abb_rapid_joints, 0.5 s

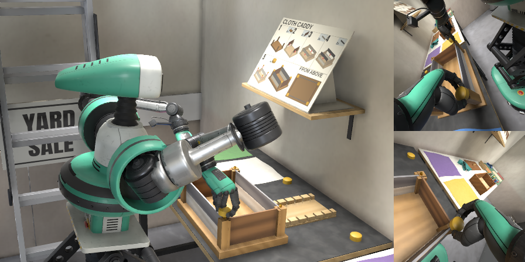R joints 130 24 -115 136 -84 98 -13, 315 -111 959, 0 0 -100, 44 -90 0, 28, tips 15 26 124, 24 70 125, 7 69 124, -10 43 56, -22 42 51. L joints 77 95 -72 137 115 -59 -46, 319 209 957, 0 0 -100, -17 99 0, 29, tips 14 -25 124, 24 -69 125, 7 -70 125, -10 -43 56, -22 -42 51. Torso joints 242. Base. Camera -269 -1227 1660, 38 86 -34, 92 -40 2
T_ROB_R: MoveAbsJ [130.1,24.2,-115.3,136.3,-83.9,98.4,-12.9], vmax, fine, tool0;
T_ROB_R: g_MoveTo 28.4;
T_ROB_R: Set_thumb [14.8,26.0,123.8];
T_ROB_R: Set_index [24.1,69.6,125.3];
T_ROB_R: Set_middle [6.6,69.2,124.4];
T_ROB_R: Set_ring [-10.5,42.7,55.8];
T_ROB_R: Set_little [-21.9,41.7,50.9];
T_ROB_L: MoveAbsJ [77.2,94.6,-72.2,136.7,115.3,-59.3,-45.6], vmax, fine, tool0;
T_ROB_L: g_MoveTo 29.3;
T_ROB_L: Set_thumb [14.0,-25.4,124.1];
T_ROB_L: Set_index [24.0,-69.4,125.2];
T_ROB_L: Set_middle [6.9,-70.0,124.8];
T_ROB_L: Set_ring [-9.8,-43.0,55.9];
T_ROB_L: Set_little [-21.9,-41.8,50.8];
Set_torso [242.2];
Set_base [0.0,0.0,0.0];

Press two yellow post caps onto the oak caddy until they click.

T_ROB_R: g_MoveTo 13.6;
T_ROB_R: Set_thumb [19.8,63.0,107.8];
T_ROB_R: Set_index [21.2,49.3,118.9];
T_ROB_R: Set_middle [5.6,51.8,117.2];
T_ROB_R: Set_ring [-10.6,42.4,55.9];
T_ROB_R: Set_little [-21.2,40.9,51.6];
T_ROB_L: MoveAbsJ [76.8,94.6,-72.5,136.8,114.8,-58.7,-45.7], vmax, fine, tool0;
T_ROB_L: g_MoveTo 14.1;
T_ROB_L: Set_thumb [20.4,-63.4,108.0];
T_ROB_L: Set_index [20.3,-47.6,117.2];
T_ROB_L: Set_middle [6.1,-51.6,117.5];
T_ROB_L: Set_ring [-9.9,-43.3,55.8];
T_ROB_L: Set_little [-21.2,-41.0,51.4];
